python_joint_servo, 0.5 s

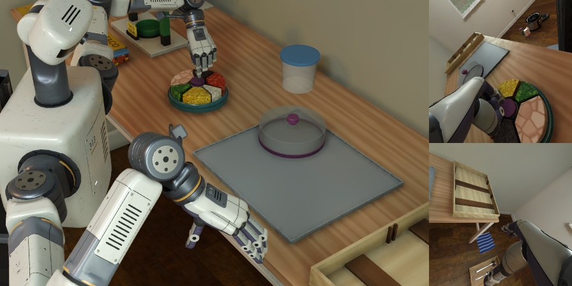R joints 94 73 -49 120 -93 102 -137, 438 -332 334, 0 0 -100, 100 0 0, 96, tips 15 -12 123, 21 106 124, 4 106 125, -13 107 122, -28 104 102. L joints 66 108 -82 73 138 -86 -105, 269 652 90, 0 0 -100, -43 90 0, 0, tips 21 -44 80, 15 -60 128, 6 -43 74, -10 -40 66, -23 -38 60. Torso joints 672. Base. Camera 507 -1153 1156, -8 80 -59, 100 10 -1
right.servo_j([1.634, 1.280, -0.848, 2.100, -1.629, 1.788, -2.386])
right.gripper.move(0.096)
right.move_thumb(0.015, -0.012, 0.123)
right.move_index(0.021, 0.106, 0.124)
right.move_middle(0.004, 0.106, 0.125)
right.move_ring(-0.013, 0.107, 0.122)
right.move_little(-0.028, 0.104, 0.102)
left.servo_j([1.146, 1.883, -1.424, 1.277, 2.407, -1.509, -1.837])
left.gripper.move(0.000)
left.move_thumb(0.021, -0.044, 0.080)
left.move_index(0.015, -0.060, 0.128)
left.move_middle(0.006, -0.043, 0.074)
left.move_ring(-0.010, -0.040, 0.066)
left.move_little(-0.023, -0.038, 0.060)
torso.move(0.672)
base.move(0.000, 0.000, 0.000)

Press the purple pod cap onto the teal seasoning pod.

right.servo_j([1.631, 1.282, -0.848, 2.103, -1.630, 1.785, -2.385])
left.servo_j([1.146, 1.884, -1.416, 1.274, 2.405, -1.516, -1.833])
left.move_thumb(0.021, -0.044, 0.081)
left.move_index(0.017, -0.049, 0.125)
left.move_middle(0.006, -0.043, 0.075)
